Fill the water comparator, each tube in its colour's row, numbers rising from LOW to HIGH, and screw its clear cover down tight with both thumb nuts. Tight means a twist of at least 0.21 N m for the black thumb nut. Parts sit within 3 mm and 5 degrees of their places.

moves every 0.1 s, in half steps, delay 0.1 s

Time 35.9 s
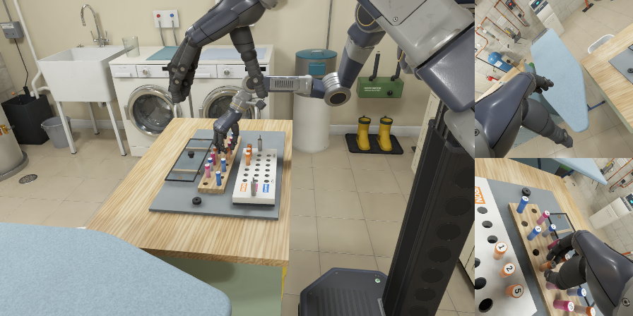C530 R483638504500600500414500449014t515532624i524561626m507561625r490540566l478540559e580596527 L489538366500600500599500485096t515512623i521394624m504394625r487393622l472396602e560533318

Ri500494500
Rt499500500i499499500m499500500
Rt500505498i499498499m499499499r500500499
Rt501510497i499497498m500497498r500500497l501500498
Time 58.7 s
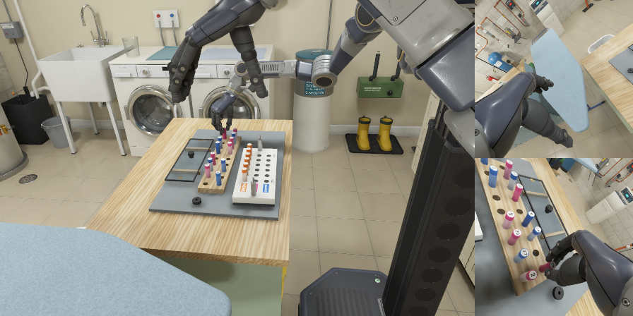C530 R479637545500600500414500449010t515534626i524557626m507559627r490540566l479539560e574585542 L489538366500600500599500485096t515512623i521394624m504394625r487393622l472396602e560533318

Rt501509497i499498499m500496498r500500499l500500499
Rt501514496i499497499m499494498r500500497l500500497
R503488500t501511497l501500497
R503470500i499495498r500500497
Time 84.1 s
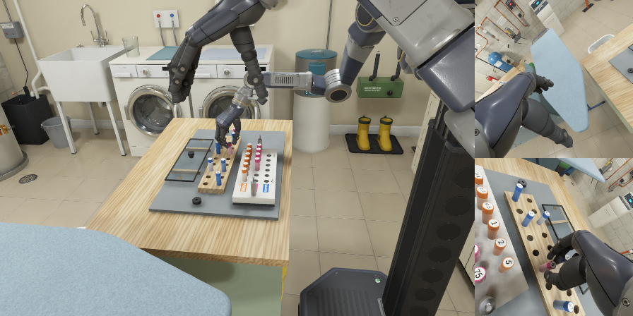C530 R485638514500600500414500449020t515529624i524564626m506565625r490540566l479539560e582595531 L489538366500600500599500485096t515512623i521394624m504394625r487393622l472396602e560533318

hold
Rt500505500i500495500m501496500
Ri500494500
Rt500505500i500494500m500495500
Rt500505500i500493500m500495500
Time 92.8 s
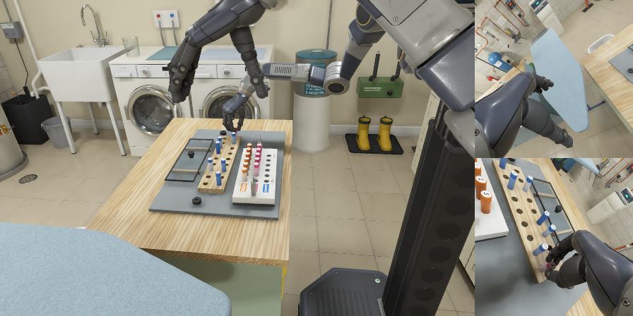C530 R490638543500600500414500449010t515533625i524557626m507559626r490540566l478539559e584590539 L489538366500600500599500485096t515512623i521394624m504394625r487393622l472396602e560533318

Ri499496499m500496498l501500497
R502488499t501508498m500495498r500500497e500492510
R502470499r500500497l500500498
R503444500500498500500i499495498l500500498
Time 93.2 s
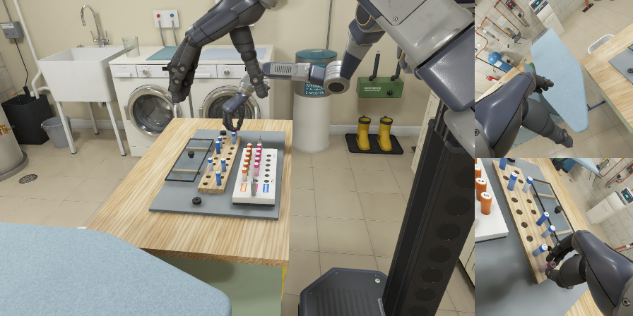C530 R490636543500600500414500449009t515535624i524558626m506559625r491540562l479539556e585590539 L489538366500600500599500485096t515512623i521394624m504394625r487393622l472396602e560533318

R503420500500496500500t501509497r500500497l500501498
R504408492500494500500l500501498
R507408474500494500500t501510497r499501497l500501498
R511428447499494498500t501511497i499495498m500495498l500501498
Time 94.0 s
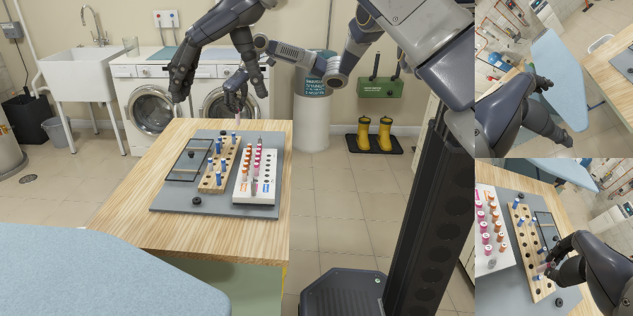C530 R493610524500600500419500442008t515535624i524557625m506558625r490541557l478542551e584586543 L489538366500600500599500485096t515512623i521394624m504394625r487393622l472396602e560533318

R522500400499494498500
R522500400497494500500
R520500401498494501500e492514478
R520498401500492500500
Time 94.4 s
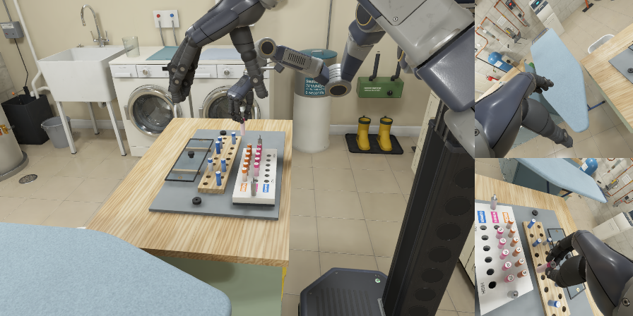C530 R497610502500600500421500438008t515535624i524558625m506559625r490542556l478542551e584592536 L489538366500600500599500485096t515512623i521394624m504394625r487393622l472396602e560533318

R523498401500492500500
R523500401500494500500
R520500401498494501500
R520512404498492501500
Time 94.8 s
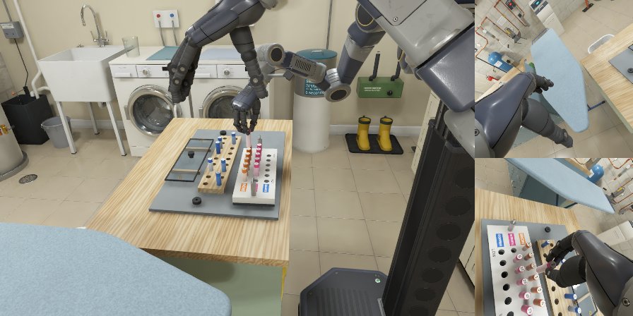C530 R502610480500600500424500434008t515535624i524558625m506559625r490542556l478542551e581594532 L489538366500600500599500485096t515512623i521394624m504394625r487393622l472396602e560533318

R519530412500494500500e488510473
R515550433500496500500e504514473
R511566463
R506564485
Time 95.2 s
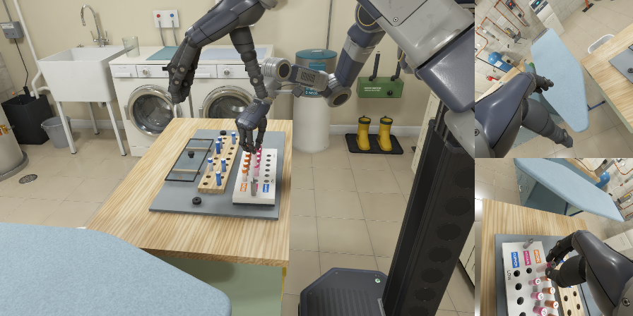C530 R505619463500600500427500431008t515535624i524558625m506559625r490542556l478542551e579597526 L489539366500600500599500485096t515512623i521394624m504394625r487393622l472396602e560533318

R503548497
R503530503
hold
R500502503
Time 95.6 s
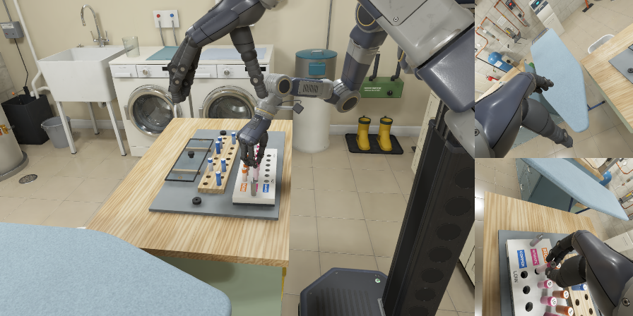C530 R505628462500600500427500431008t515535624i524558625m506559625r490542556l478542551e585600521 L489538366500600500599500485096t515512623i521394624m504394625r487393622l472396602e560533318

hold
hold
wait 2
R504498505
hold
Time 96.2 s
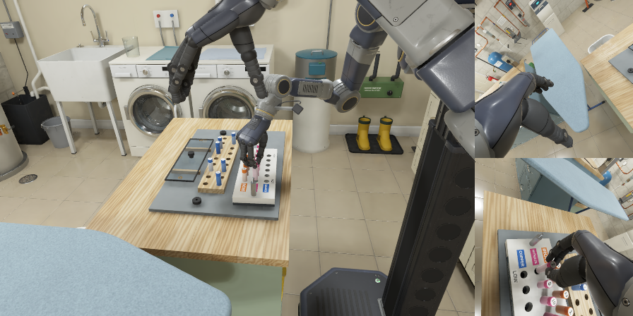C530 R505628462500600500427500431008t515535624i524558625m506559625r490542556l478542551e585600521 L489539366500600500599500485096t515512623i521394624m504394625r487393622l472396602e560533318

hold
hold
R503504500
R503506500
R503508500
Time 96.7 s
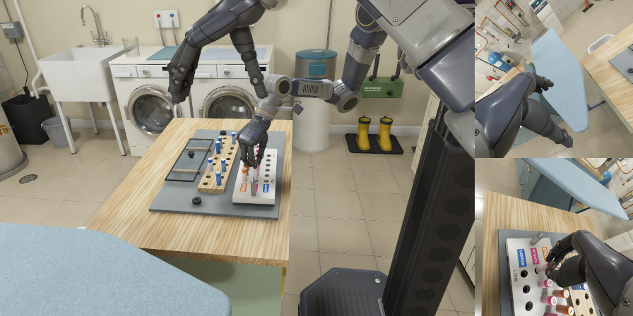C530 R505629462500600500427500431008t515535624i524558625m506559625r490542556l478542551e585600520 L489539366500600500599500485096t515512623i521394624m504394625r487393622l472396602e560533318

R503510500
R504510502
R504510502
hold
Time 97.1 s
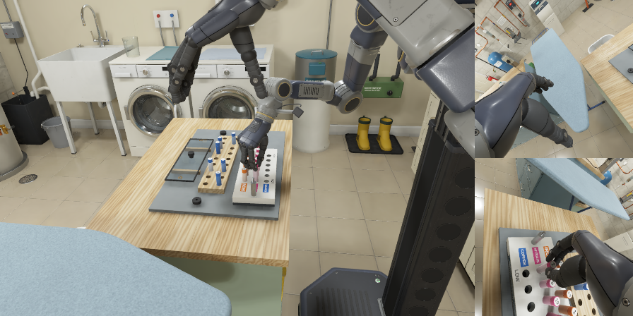C530 R505631462500600500427500431008t515535624i524558625m506559625r490542556l478542551e587601519 L489539366500600500599500485096t515512623i521394624m504394625r487393622l472396602e560533318

hold
hold
R501512502t500506498i499497499m500497499
R503524503t500499500i500499500m500499500
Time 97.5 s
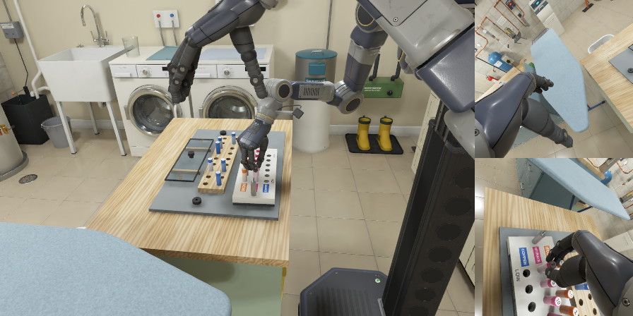C530 R505632462500600500427500431008t515535624i524558625m506559625r490542556l478542551e587601519 L489539366500600500599500485096t515512623i521394624m504394625r487393622l472396602e560533318

Rt500499500i500502500m500502500
R503500500t500498500i500503500m500503500
R503478500t500497500i500504500m500504500
R501456504t500496500i500505500m500504500r500499502l500499501
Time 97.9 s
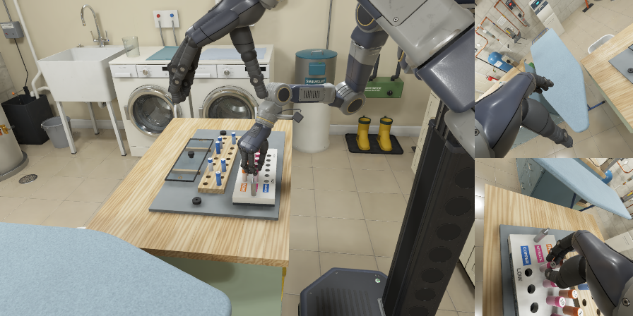C530 R506634462500600500427500431013t515532624i524560625m507561625r490542556l478542551e589601518 L489539366500600500599500485096t515512623i521394624m504394625r487393622l472396602e560533318

R496432511500502500500r500497503l500499504
R491420523500506500500r500499506l500499503e454476538
R475440549500508500500r500500504l501499505
R460470574500510500500r500499503
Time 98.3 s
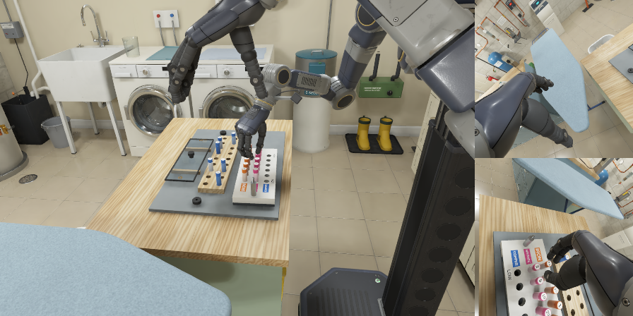C530 R503619466500600500425500433020t515529624i524564625m507564625r490540561l478540554e582598523 L489538366500600500599500485096t515512623i521394624m504394625r487393622l472396602e560533318

R453490585500508500500r500500502l501499504
R450498587500508500500r500500502
R450500587500508500500r500500502
R453500588500508500500r500500502l500500501
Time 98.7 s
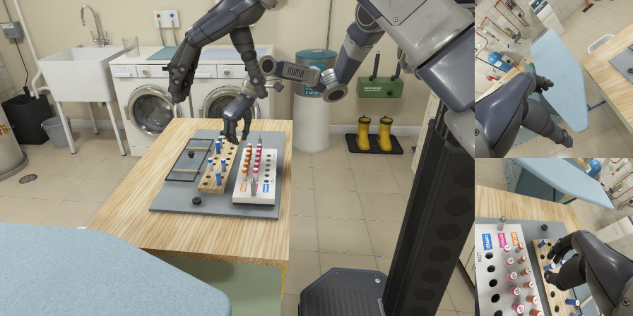C530 R492617484500600500421500439020t515529624i524564625m507565625r490540564l479539559e578594530 L489539366500600500599500485096t515512623i521394624m504394625r487393622l472396602e560533318

R453498588498508501500
R451498586498510501500e478472531
R451502586501510502500
R453508585501508502500
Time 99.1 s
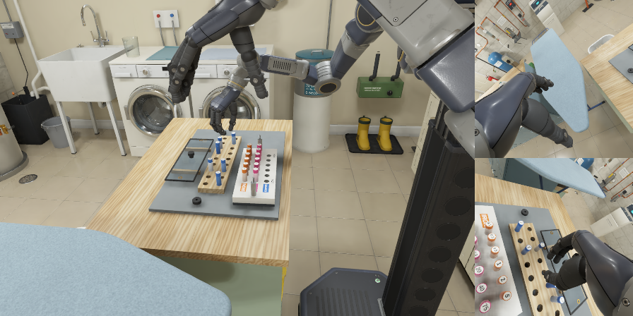C530 R481617503500600500417500444020t515529624i524564625m507565625r490540565l479539560e574589537 L489539366500600500599500485096t515512623i521394624m504394625r487393622l472396602e560533318

R462536564500508500500
R476564543500508500500
R491574520
R499568506501502502500
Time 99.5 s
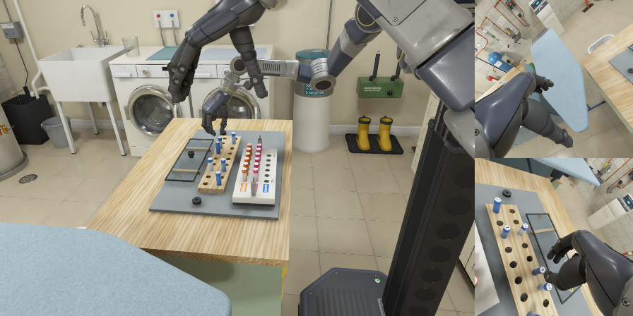C530 R474627516501600499414500449020t515529624i524564625m507565625r490540565l479539560e570586538 L489538366500600500599500485096t515512623i521394624m504394625r487393622l472396602e560533318

R503552500
R503534500
R503516500
R503504500
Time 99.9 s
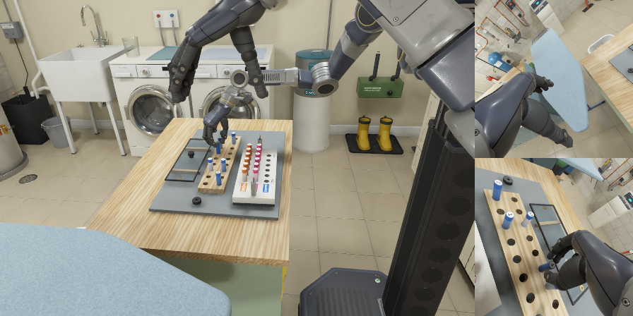C530 R474638516500600500414500449020t515529624i524564625m507565625r490540565l479539560e571589535 L489538366500600500599500485096t515512623i521394624m504394625r487393622l472396602e561533318

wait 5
R502498499
hold
hold
hold
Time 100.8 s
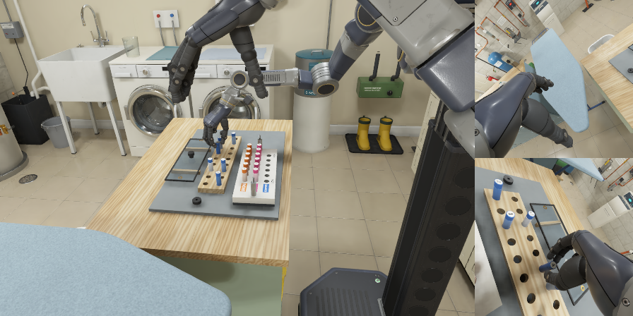C530 R473638515500600500414500449020t515529624i524564625m507565625r490540565l479539560e572589535 L489538366500600500599500485096t515512623i521394624m504394625r487393622l472396602e560533318

Rt500505500i500495500m500495500
hold
Rt500505500i500495500m500495500
Rt500505500i500495500m500495500
Rt500499500i500495500m500499500
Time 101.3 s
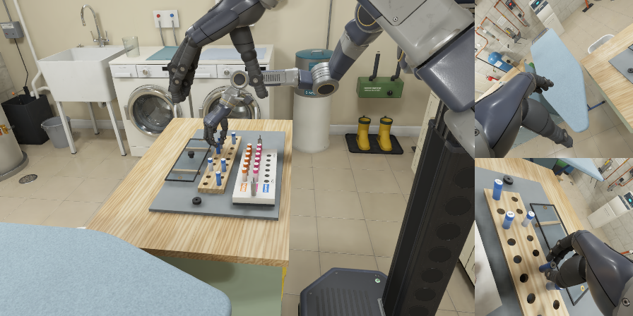C530 R473638515500600500414500449011t515533625i524559625m507560626r490540565l479539560e572589535 L489538366500600500599500485096t515512623i521394624m504394625r487393622l472396602e560533318

R503500500t500499500i500494500
Rt501506498i499499499m500497498
Rt501512497i499498499m499495498r500501499l500500498
Rt501512497r500500497
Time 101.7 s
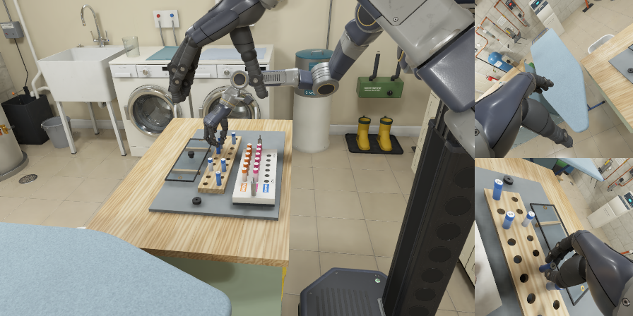C530 R474638515500600500414500449009t515533625i524556626m507559625r490540565l479539560e572589535 L489538366500600500599500485096t515512623i521394624m504394625r487393622l472396602e560533318

Ri499496498l501500497
R503488500t501509498m500494498r500500497e498492510
R503470500r500500497l501501498
R501448502500498500500r500500497l500500498
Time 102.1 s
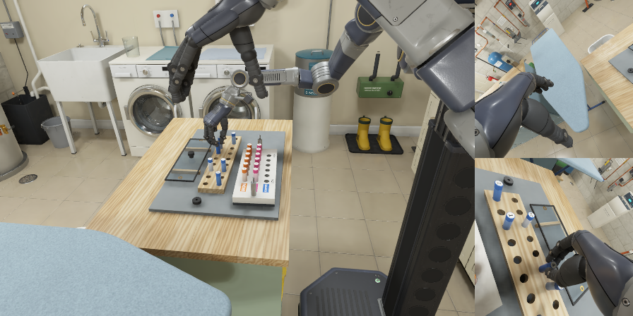C530 R474636515500600500414500449008t515535625i524557625m506559626r490540562l479539556e572589535 L489538366500600500599500485096t515512623i521394624m504394625r487393622l472396602e560533318

R501424502500494500500
R512412498500490500500t500509497r500501497l500500498
R526414491500490500500
R550436485500490500500l500501498e521496516
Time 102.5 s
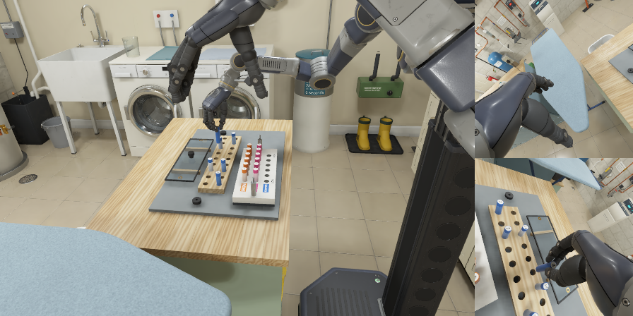C530 R475620515500600500417500445008t515535625i524557625m506559626r490540559l479540554e570585539 L489539366500600500599500485096t515512623i521394624m504394625r487393622l472396602e561533318

R575468478500490500500t500511497r499501498l500501498e547514503
R591490472499490498500t500512496i499495498m500493497e562530488
R596498468499490498500r500501499l500501499e566536477
R596500468499490498500r500502499l500501499e567536468
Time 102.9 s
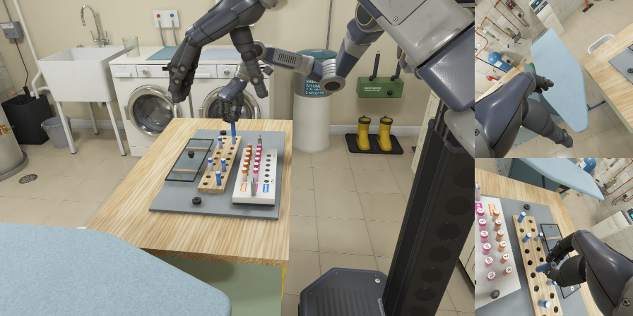C530 R491613510499600500421500439007t515535624i524556625m506559626r490541557l478541552e580588540 L490538366500600500599500485096t515512623i521394624m504394625r487393622l472396602e561533318

R594502470499490498500i499495499e568536457
R594508470499490498500e569536446
R592520471500490497500
R572536477500492497500
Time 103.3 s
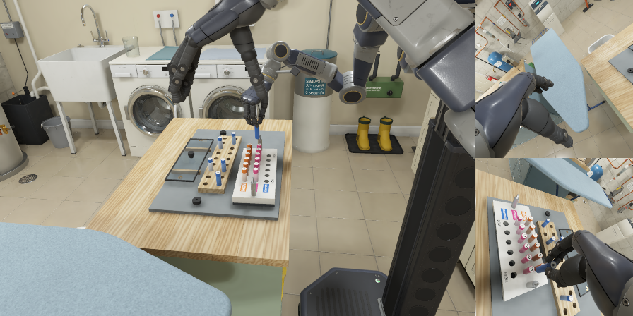C530 R512614503499600500425499433007t515535624i524556625m506559626r490543556l478542551e596596530 L489539366500600500599500485096t515512623i521394624m504394625r487393622l472396602e560533318

R538556487
R516562495
R506550498500498500500e518504475
R503530500e515496506
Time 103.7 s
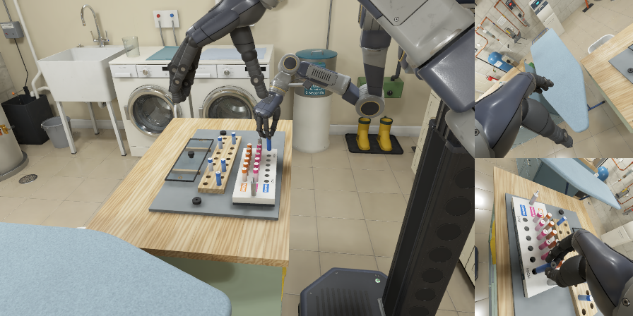C530 R519625500500600500427500432007t515535624i524556625m506559626r490543556l478542551e605603512 L489538366500600500599500485096t515512623i521394624m504394625r487393622l472396602e560533318

R504512502500500500500
R503502500
hold
hold
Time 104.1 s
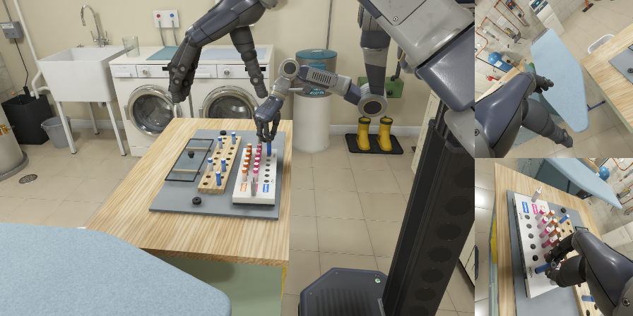C530 R519628500500600500427500431007t515535624i524556625m506559626r490543556l478542551e608602513 L489538366500600500599500485096t515512623i521394624m504394625r487393622l472396602e560533318

R500502503t499511496m499492496
R500504503
R500504503
R501502502
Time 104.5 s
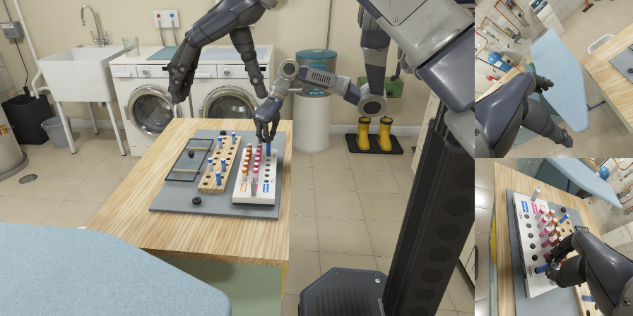C530 R519629501500600500427500431007t515535624i524556625m506558625r490543556l478542551e607602513 L489539366500600500599500485096t515512623i521394624m504394625r487393622l472396602e560533318

R503506500e504496507
R503508500e507494515
R503510500e507494518
R504510499e508494516
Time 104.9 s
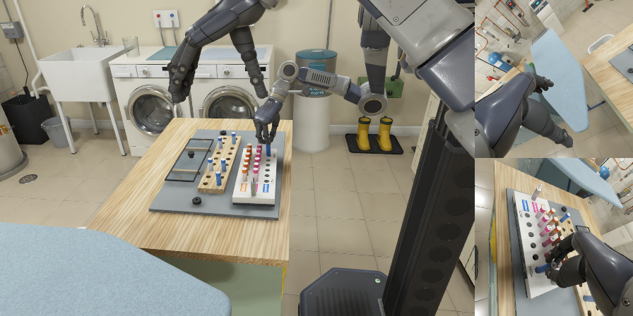C530 R519630501500600500427500431007t515535624i524556625m506558625r490543556l478542551e608601514 L489539366500600500599500485096t515512623i521394624m504394625r487393622l472396602e560533318

R503506500e506496511
hold
hold
R503512500t500509498i499497499m500495498e507494515
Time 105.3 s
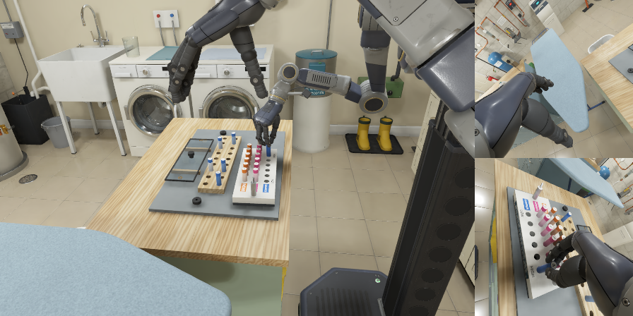C530 R519631500500600500427500431007t515535624i524556625m506558625r490543556l478542551e609601517 L489538366500600500599500485096t515512623i521394624m504394625r487393622l472396602e560533318

R503524500t500503499i500499499m500498499e513488528
R504516502t500499500i500501500m500501500e508488529
R504500502t500498500i500502500m500502500e503488526
R503476500t500497500i500503500m500503500e498488530
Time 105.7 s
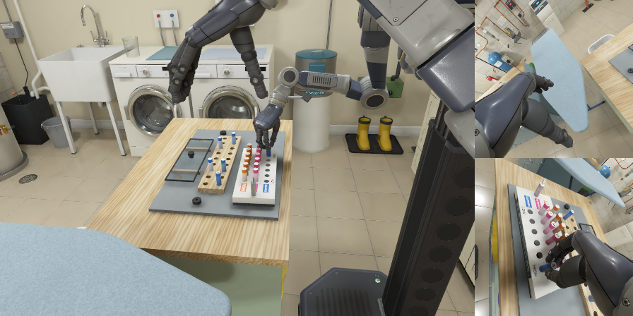C530 R519635501500600500427500431010t515533624i524557625m506560626r490543556l478542551e611599521 L489538366500600500599500485096t515512623i521394624m504394625r487393622l472396602e560533318

R500452500t500496500i500504500m500504500e489490527
R495426494500504500500t500496500i500507500m500504500r500498504l501498504
R483414483500508500500t500498500r500499504l500499503e454504510
R457442463500510500500r500498507l501498505
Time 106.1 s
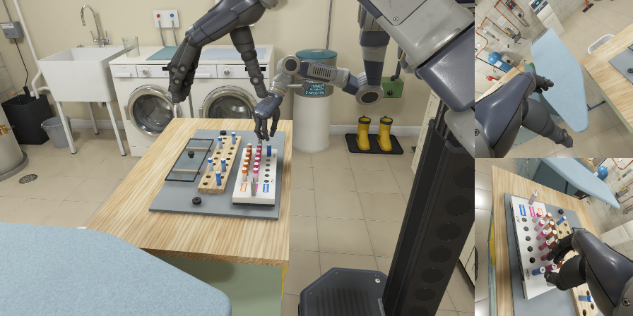C530 R518622500500600500426500433019t514529624i524563625m506564625r490542558l478540553e608597527 L489538366500600500599500485096t515512623i521394624m504394625r487393622l472396602e560533318

R432480442500510500500r500500504l500500503
R419498432500510500500r500500503l500500503
R416502429500510500500r500500502l500500502
R416502429500510503500r500500502
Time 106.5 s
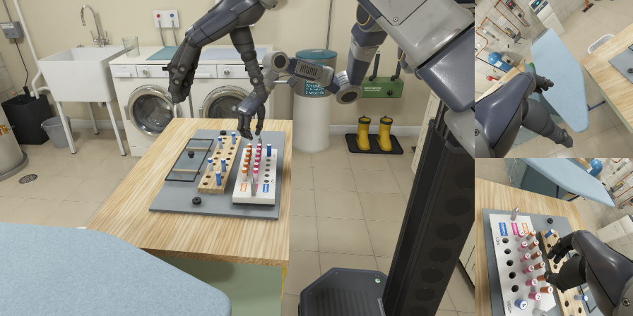C530 R503617487501600500421501438021t514529624i524565625m506565626r490541563l478540557e590596530 L489539366500600500599500485096t515512623i521394624m504394625r487393622l472396602e560533318

R417500431500510503500l501500501
R419500429500510503500r500499501l501500501
R422504432500510503500r500499501
R437532448500510503500e440482477
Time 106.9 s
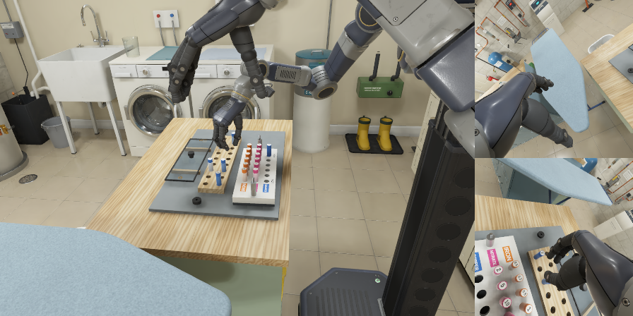C530 R484617471501600500417501444021t514529624i524565625m506565626r490541565l479540559e568591530 L489538366500600500599500485096t515512623i521394624m504394625r487393622l472396602e560533318

R457562466500510503500l500500501e474498475
R480578485e501512479
R497576500e516518485
R504560505e518514490
